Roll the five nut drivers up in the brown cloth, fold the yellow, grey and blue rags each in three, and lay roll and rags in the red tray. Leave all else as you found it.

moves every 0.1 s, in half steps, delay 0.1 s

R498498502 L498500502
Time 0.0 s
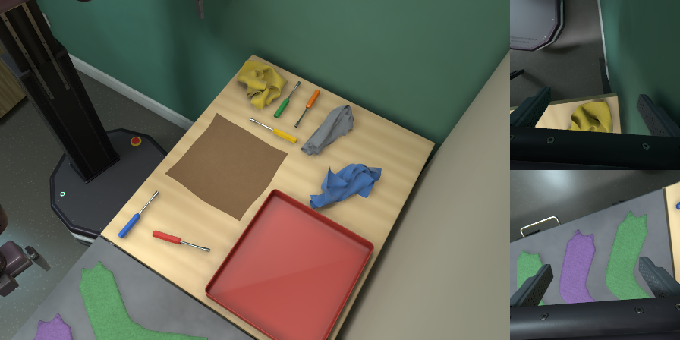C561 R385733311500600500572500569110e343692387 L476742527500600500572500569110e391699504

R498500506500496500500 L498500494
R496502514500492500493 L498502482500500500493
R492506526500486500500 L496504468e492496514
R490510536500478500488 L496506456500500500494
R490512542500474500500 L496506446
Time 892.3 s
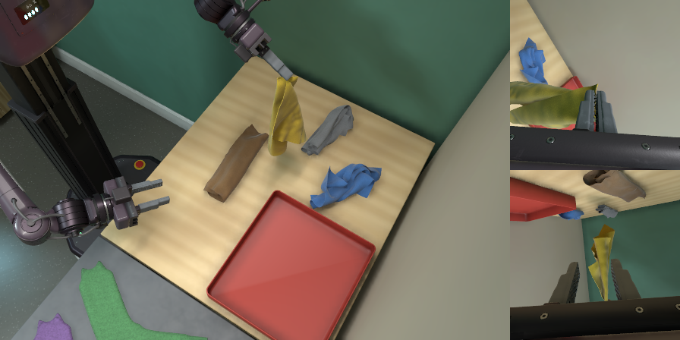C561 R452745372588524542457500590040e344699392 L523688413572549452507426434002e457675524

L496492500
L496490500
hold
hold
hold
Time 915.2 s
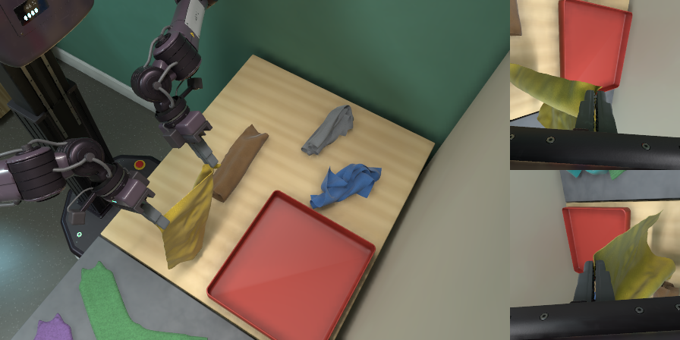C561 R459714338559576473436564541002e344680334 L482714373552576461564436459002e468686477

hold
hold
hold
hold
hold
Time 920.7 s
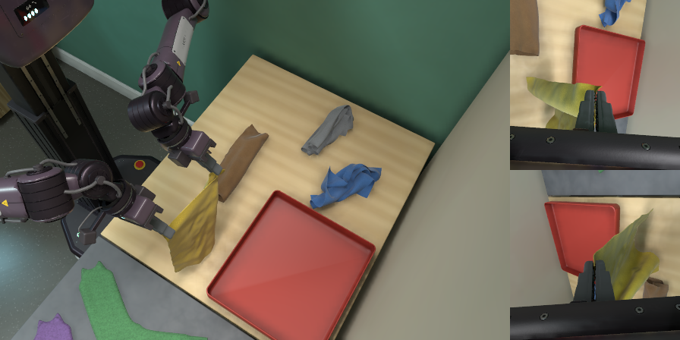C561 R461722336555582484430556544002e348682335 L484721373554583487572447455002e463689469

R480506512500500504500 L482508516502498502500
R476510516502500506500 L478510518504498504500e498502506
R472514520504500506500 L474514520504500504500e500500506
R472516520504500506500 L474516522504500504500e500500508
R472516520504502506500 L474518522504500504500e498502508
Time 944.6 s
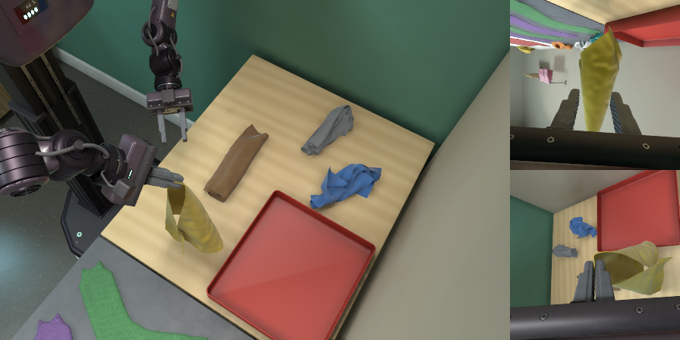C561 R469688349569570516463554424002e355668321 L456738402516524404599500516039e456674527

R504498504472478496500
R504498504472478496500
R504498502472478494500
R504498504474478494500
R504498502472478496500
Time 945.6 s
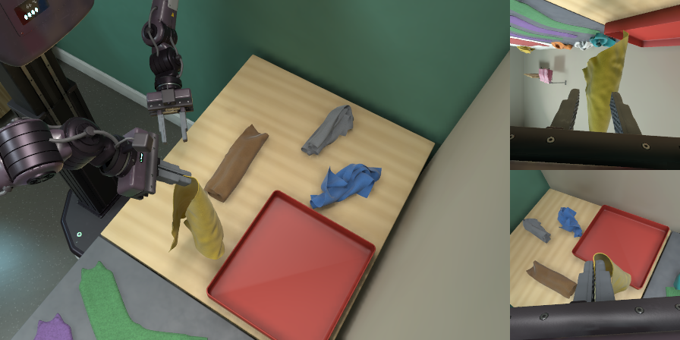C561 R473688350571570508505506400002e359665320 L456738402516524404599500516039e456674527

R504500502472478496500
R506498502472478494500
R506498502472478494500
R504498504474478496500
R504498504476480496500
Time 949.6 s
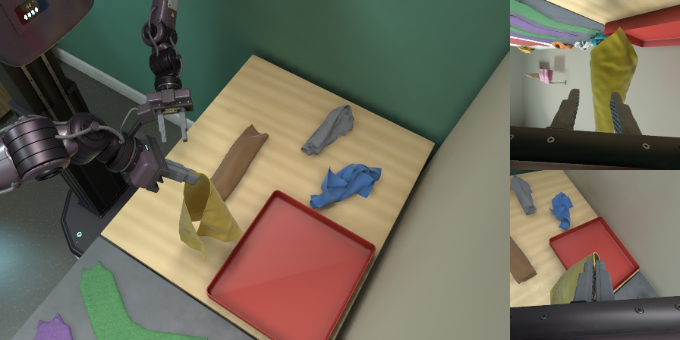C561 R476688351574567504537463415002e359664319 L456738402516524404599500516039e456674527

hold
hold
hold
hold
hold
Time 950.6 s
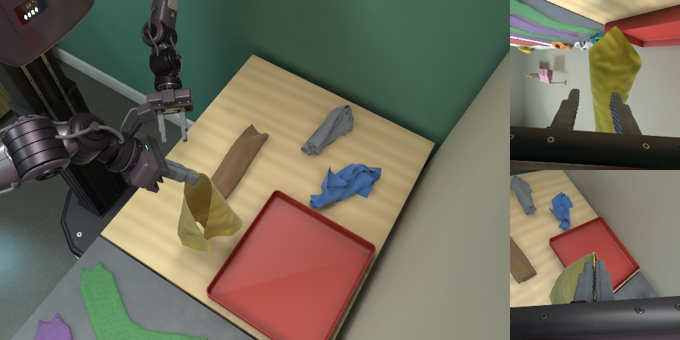C561 R476688351574567504537463415002e359664319 L456738402516524404599500516039e456674527

hold
hold
hold
hold
hold
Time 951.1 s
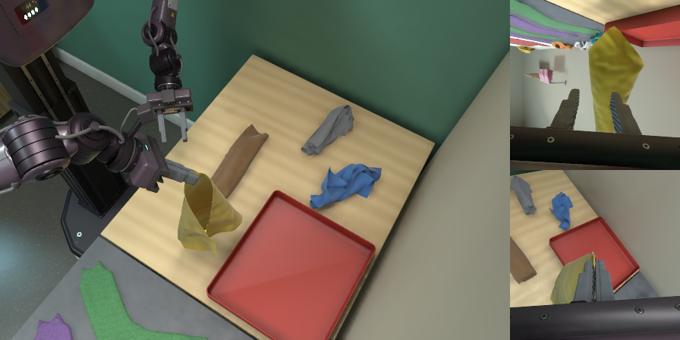C561 R476688351574567504537463415002e359664319 L456738402516524404599500516039e456674527

hold
hold
hold
hold
hold
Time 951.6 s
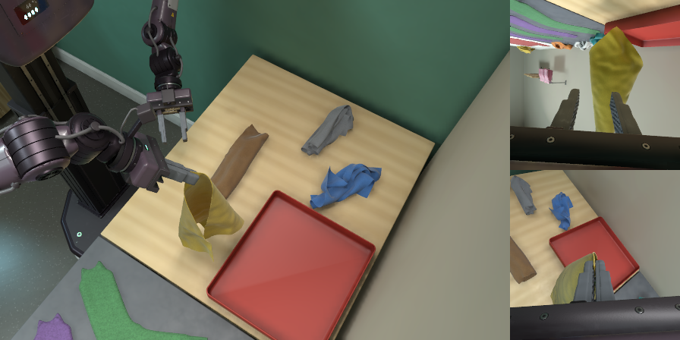C561 R476688351574567504537463415002e359664319 L456738402516524404599500516039e456674527

hold
hold
hold
hold
hold
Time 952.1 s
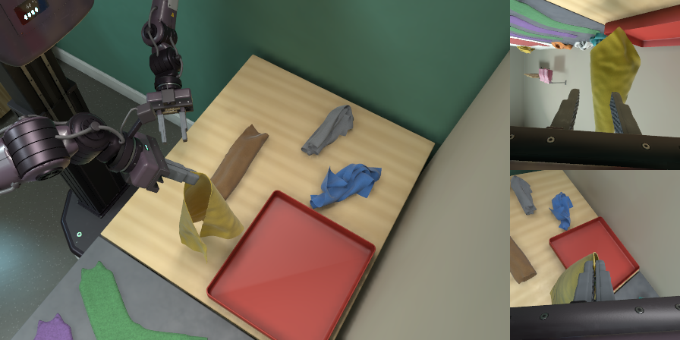C561 R476688351574567504537463415002e359664319 L456738402516524404599500516039e456674527

hold
hold
hold
hold
hold
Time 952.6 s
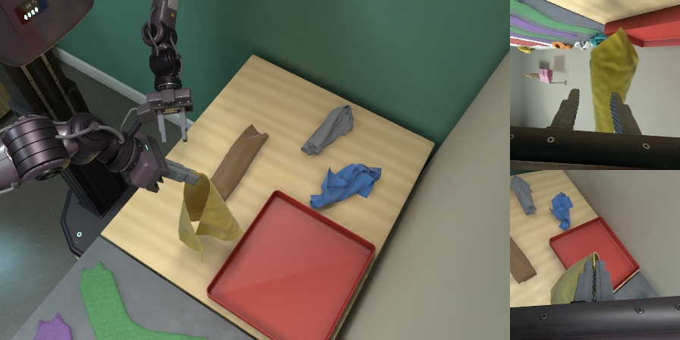C561 R476688351574567504537463415002e359664319 L456738402516524404599500516039e456674527

hold
hold
hold
hold
hold
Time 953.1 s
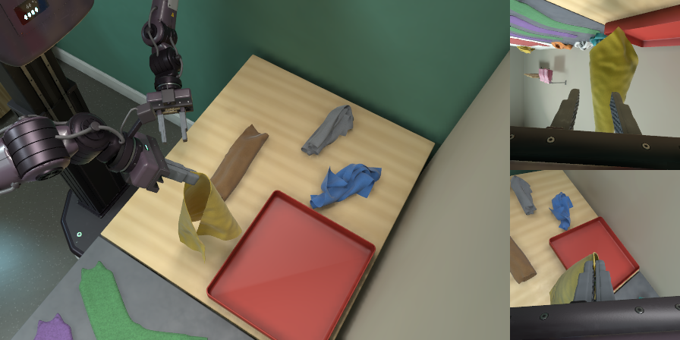C561 R476688351574567504537463415002e359664319 L456738402516524404599500516039e456674527

hold
hold
hold
hold
hold
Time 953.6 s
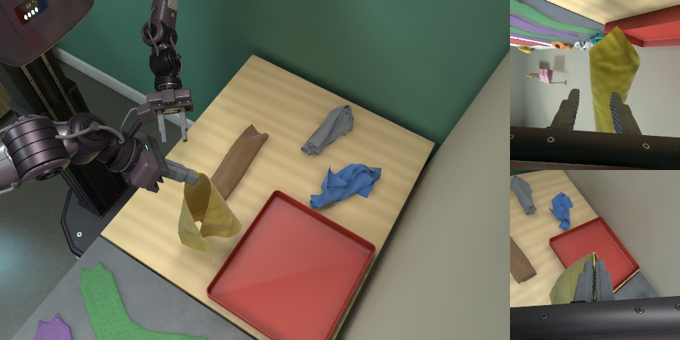C561 R476688351574567504537463415002e359664319 L456738402516524404599500516039e456674527

hold
hold
hold
hold
hold
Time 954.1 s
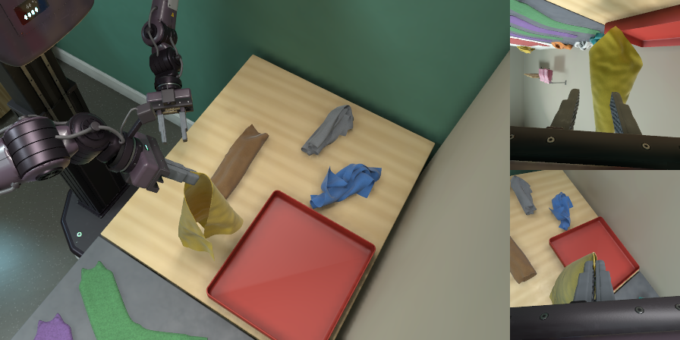C561 R476688351574567504537463415002e359664319 L456738402516524404599500516039e456674527

hold
hold
hold
hold
hold
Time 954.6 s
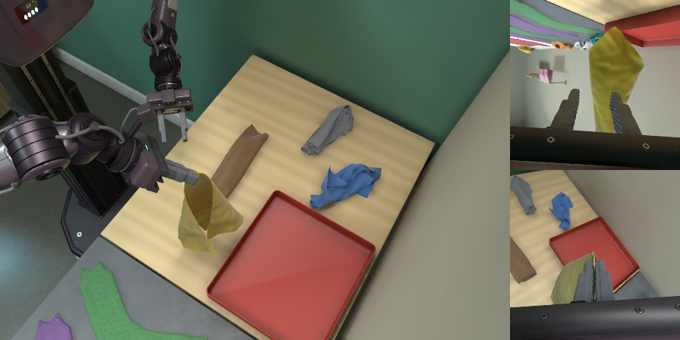C561 R476688351574567504537463415002e359664319 L456738402516524404599500516039e456674527

hold
hold
hold
hold
hold
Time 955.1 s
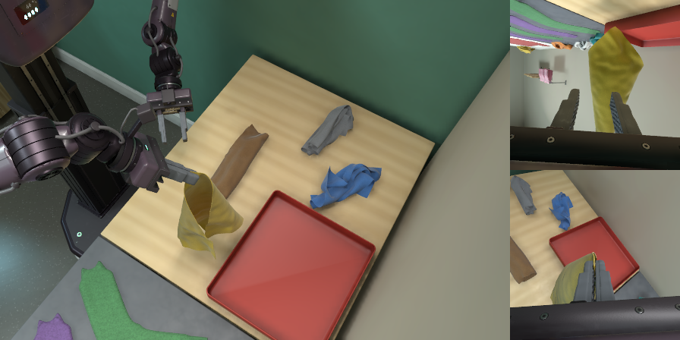C561 R476688351574567504537463415002e359664319 L456738402516524404599500516039e456674527

hold
hold
hold
hold
hold
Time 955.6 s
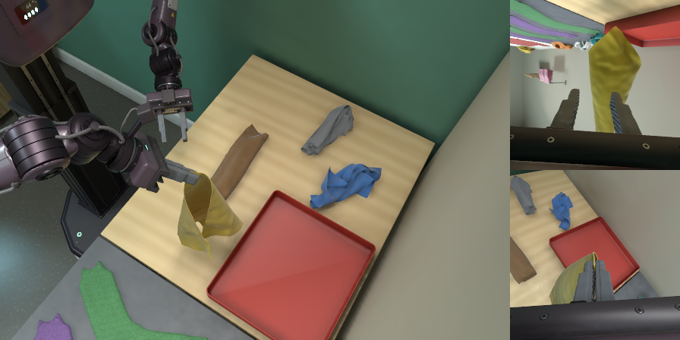C561 R476688351574567504537463415002e359664319 L456738402516524404599500516039e456674527

hold
hold
R496498504500496500500 L504498500500502500500
R496498508500490500500 L512500500500506500500
R494496512498484500500 L522500502502512500500
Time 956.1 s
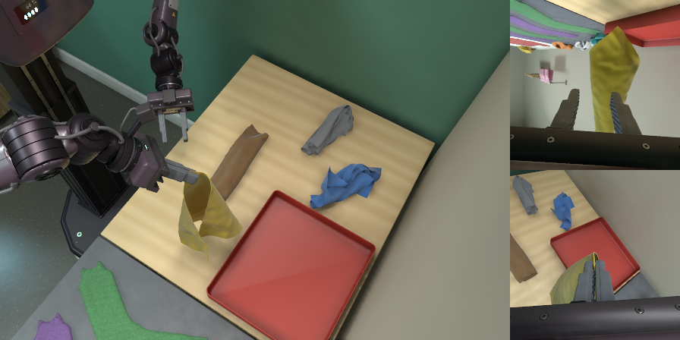C561 R476688351574567505539463416002e359664319 L457738402515524404599500515039e456673527

R492496516500480498500 L528500502502516500500
R490496518500478498500 L532500502500518500500
R490496520500476498500 L534502504500518500500
R488496524500474500500 L534500504502518500500
R488498526500474500500 L532500504502518498500
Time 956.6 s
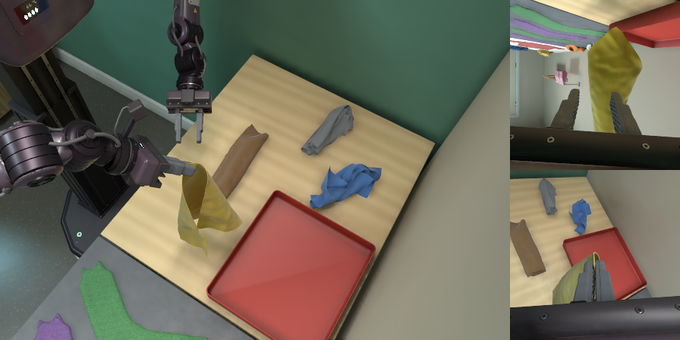C561 R474687356573566520555462425002e356663318 L465739403500525403600500500039e462669526

R488498526500474498500 L532500506502520498500
R486496526500474498500 L530500506502520500500
R486496528500476500500 L530500506502518500500
R486498528500476500500 L528502508502518500500
R486498530500474498500 L528500510502520500500
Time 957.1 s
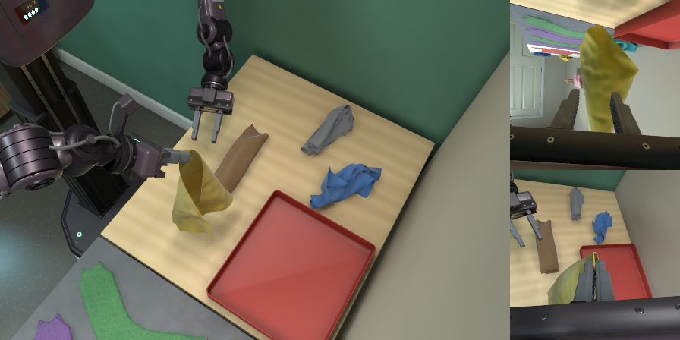C561 R471687363566566536571462441002e356661317 L474739404483527405598500482039e468665524

R486498530500474498500 L526500510500520498503
R484500532500474500500 L526500510500518498500
R484500534500474500500 L524500510502516500500
R484498536500476498500 L524500512502516500500
R482500536500476498500 L524502512502516500500
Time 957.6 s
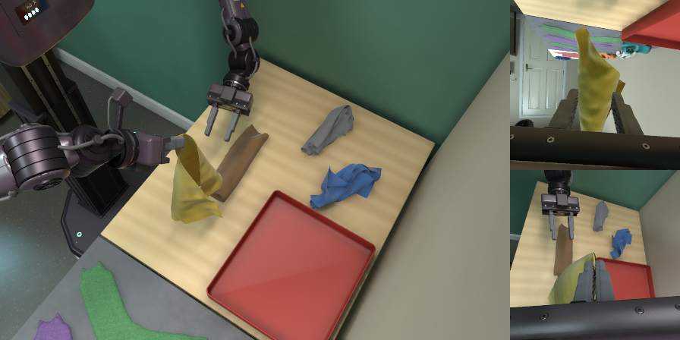C561 R468687371556565551583461459002e359662317 L482740407467528410594500466042e474664520

R482500538500474498500 L524502512502516498500
R482500540500474500500 L522500514502516498500
R480500542500474500500 L524500514502514500500
R480500542500474498500e524492496 L522500514502514500503
R480500544500474498500e524488494 L520500516500516500500
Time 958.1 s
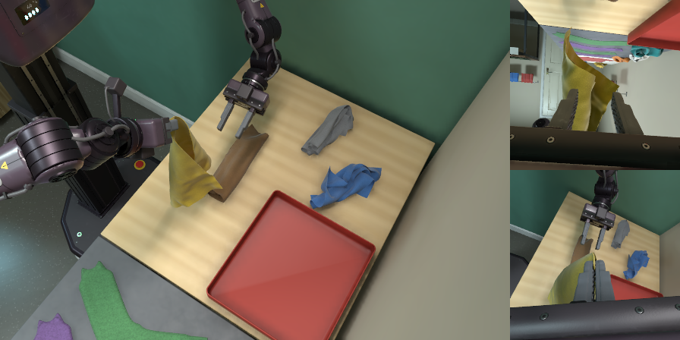C561 R463687382543564563589460480002e364663318 L489740411455530416588500453042e479662513

R478502544500476500500e528490496 L520500516500516500500
R478502544500476500500e530496500 L518502514502514498500
R480500542500478498500e528492500 L516500514502514498500
R484500532500484498500e522490498 L512498512502510500500
R488500522500488500500e518490496 L508498510500506500500
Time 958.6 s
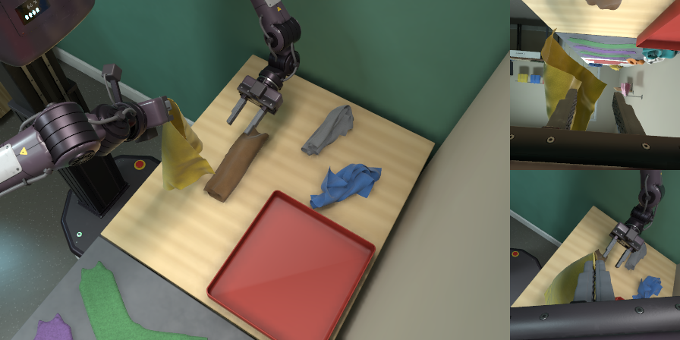C561 R458688394529564571591459500002e371660317 L495741415444531423581500441045e485659504

R490500512500494500500 L500500506500504500500
hold
hold
hold
hold
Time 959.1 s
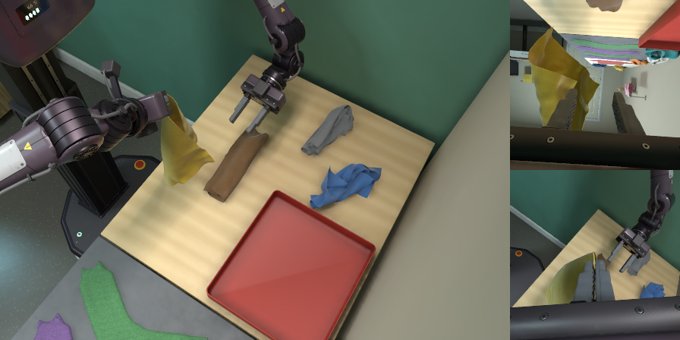C561 R457688396527564572591458504002e372659316 L496741416442531424580500439045e486659502

hold
L496498498
hold
hold
hold
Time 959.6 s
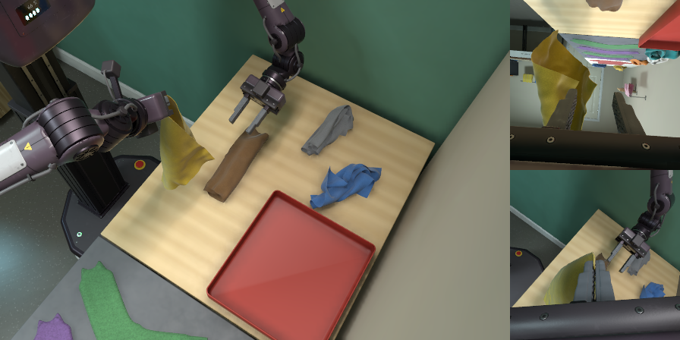C561 R457688396527564572591459503002e372659316 L495741416442531424580500439045e486659502

hold
hold
hold
hold
hold
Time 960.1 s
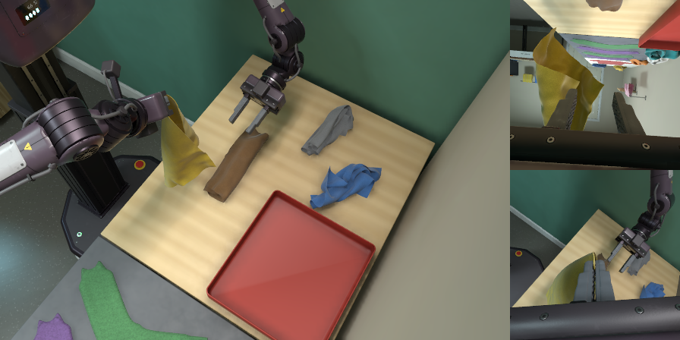C561 R457688396527564572591459503002e372659316 L495741416442531424580500439045e486659502

hold
hold
hold
hold
hold
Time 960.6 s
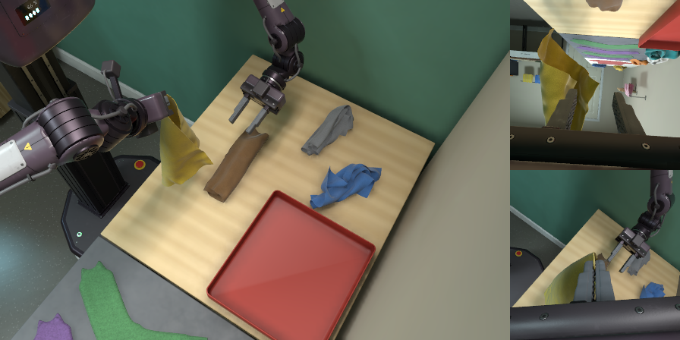C561 R457688396527564572591459503002e372659316 L495741416442531424580500439045e486659502

hold
hold
hold
hold
hold
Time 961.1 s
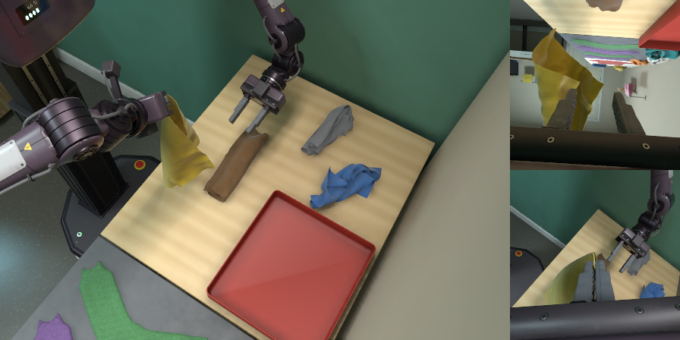C561 R457688396527564572591459503002e372659316 L495741416442531424580500439045e486659502

hold
hold
hold
hold
hold
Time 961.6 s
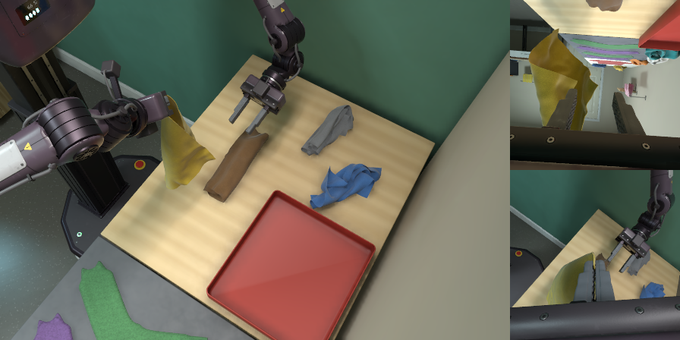C561 R457688396527564572591459503002e372659316 L495741416442531424580500439045e486659502

hold
hold
hold
hold
hold
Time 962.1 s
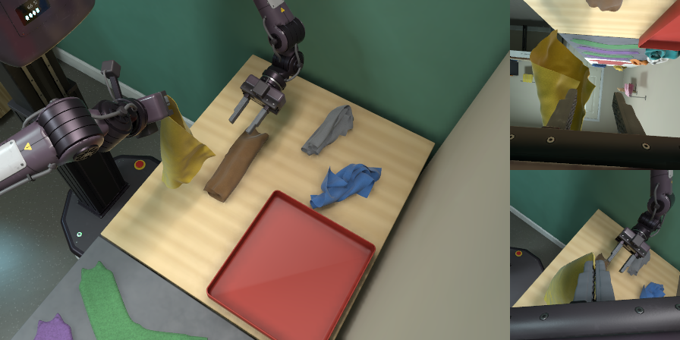C561 R457688396527564572591459503002e372659316 L495741416442531424580500439045e486659502

hold
hold
hold
hold
hold
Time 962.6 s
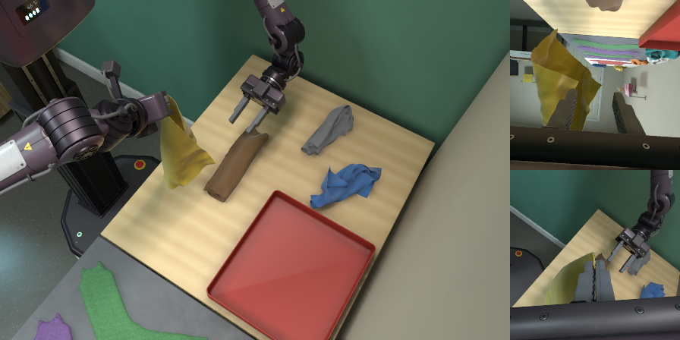C561 R457688396527564572591459503002e372659316 L495741416442531424580500439045e486659502

hold
hold
hold
hold
hold
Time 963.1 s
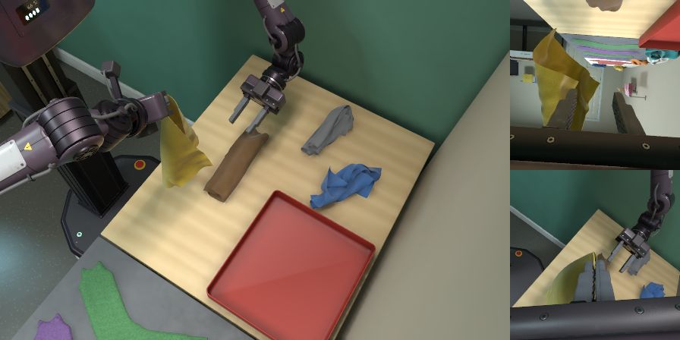C561 R457688396527564572591459503002e372659316 L495741416442531424580500439045e486659502

hold
hold
hold
hold
hold
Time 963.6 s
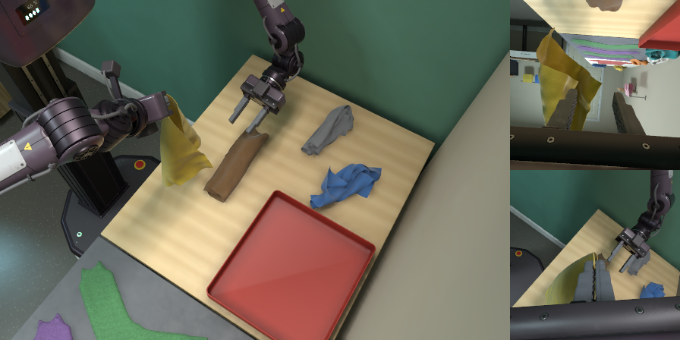C561 R457688396527564572591459503002e372659316 L495741416442531424580500439045e486659502

hold
hold
hold
hold
hold
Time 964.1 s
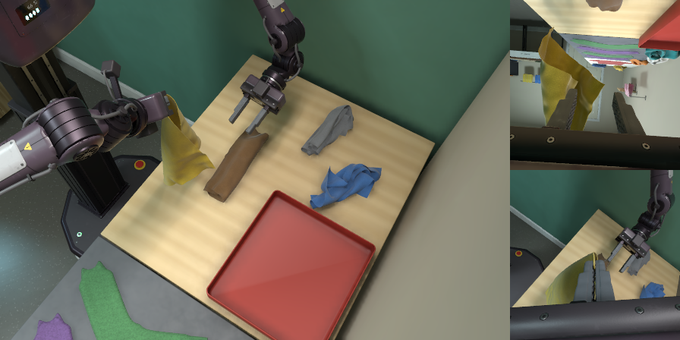C561 R457688396527564572591459503002e372659316 L495741416442531424580500439045e486659502

hold
hold
hold
hold
hold
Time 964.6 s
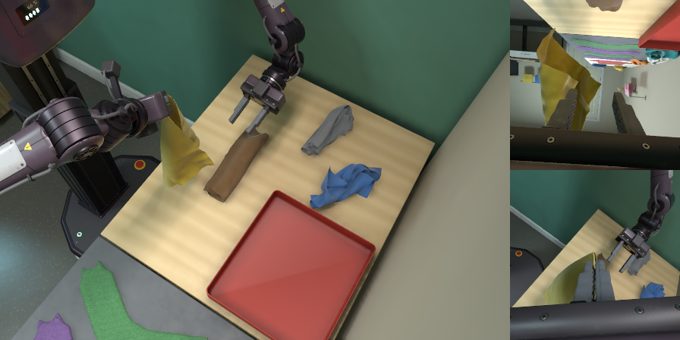C561 R457688396527564572591459503002e372659316 L495741416442531424580500439045e486659502

hold
hold
hold
hold
hold
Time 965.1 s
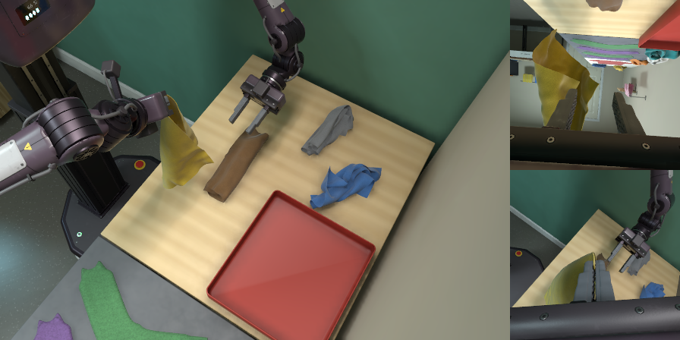C561 R457688396527564572591459503002e372659316 L495741416442531424580500439045e486659502

hold
hold
hold
hold
hold
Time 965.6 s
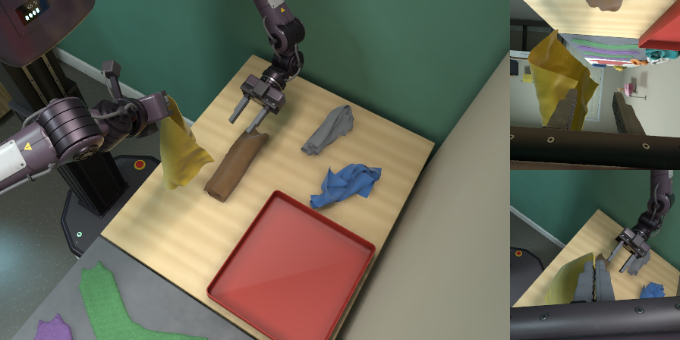C561 R457688396527564572591459503002e372659316 L495741416442531424580500439045e486659502

hold
hold
hold
hold
hold
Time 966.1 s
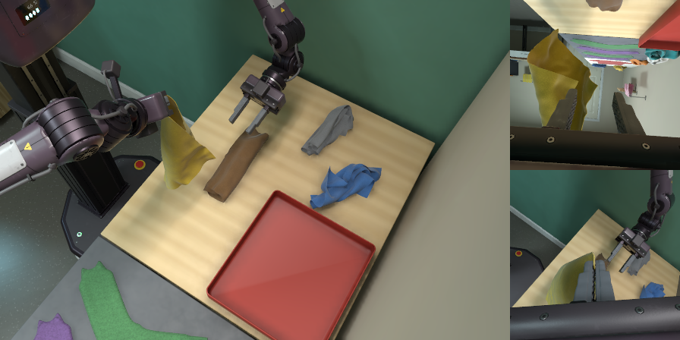C561 R457688396527564572591459503002e372659316 L495741416442531424580500439045e486659502

hold
hold
hold
hold
hold
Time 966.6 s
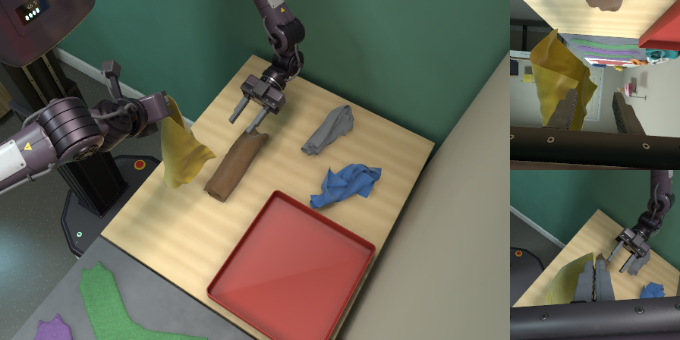C561 R457688396527564572591459503002e372659316 L495741416442531424580500439045e486659502

hold
hold
hold
hold
hold
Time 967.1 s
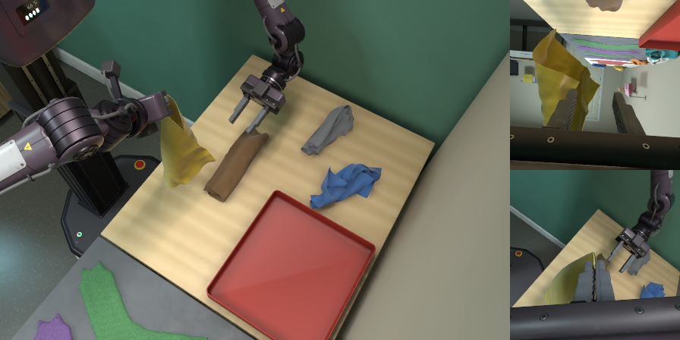C561 R457688396527564572591459503002e372659316 L495741416442531424580500439045e486659502

hold
hold
hold
hold
hold
